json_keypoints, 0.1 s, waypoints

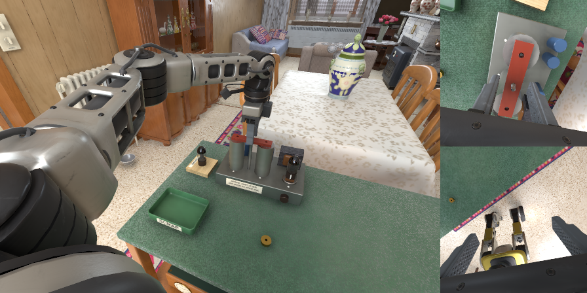R 370 -162 1257, 0 0 -100, 0 -100 0, 110. L 549 378 961, 0 0 -100, 91 42 0, 42. Base. Head 45 35. Camera 102 63 1301, 57 58 -57, 71 -70 0
{"right": {"points": [369.9, -161.5, 1376.9, 369.9, -96.5, 1256.9, 369.9, -226.5, 1256.9]}, "left": {"points": [549.6, 378.6, 1080.6, 577.6, 391.5, 960.6, 521.2, 365.1, 960.7]}, "base": [0.0, 0.0, 0.000], "head": [0.793, 0.612]}

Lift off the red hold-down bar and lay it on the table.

{"right": {"points": [369.2, -162.2, 1377.1, 369.3, -97.2, 1257.1, 369.3, -227.2, 1257.2]}, "left": {"points": [549.4, 378.4, 1075.9, 577.6, 391.2, 955.9, 521.2, 364.9, 956.0]}, "base": [0.3, -0.2, 0.000], "head": [0.785, 0.608]}
